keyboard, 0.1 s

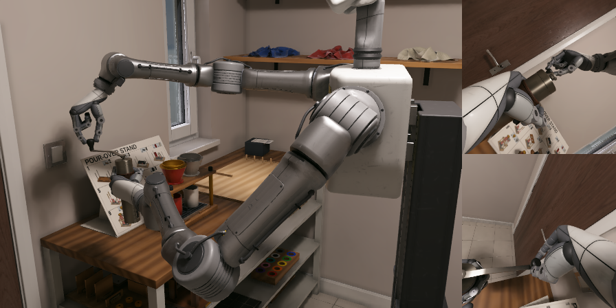R -423 313 1281, 8 100 -4, -92 5 -38, 8, tips 16 34 134, 16 67 136, 8 49 68, -11 46 60. L -306 403 1263, -3 -17 99, 100 8 4, 0, tips 18 -41 121, 22 -46 100, 6 -33 92, -9 -28 80. Base. Camera 1564, 0 27 96, 100 1 0

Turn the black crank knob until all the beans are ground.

R> d24 r1 w15 x8 L> s1 thumb 0 1 1
